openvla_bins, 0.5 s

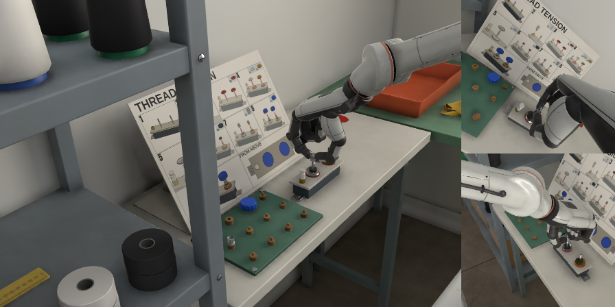R 192 14 1167, 2 86 50, -75 -32 58, 0, tips 24 51 154, 26 80 156, 10 64 89, -14 61 80, -31 59 72. Base. Camera 656, -5 -88 -48

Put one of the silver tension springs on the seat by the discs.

130 139 134 128 128 128 0 128 128 128 128 128 128 128 128 128 128 128 128 128 128 128 128 128 128
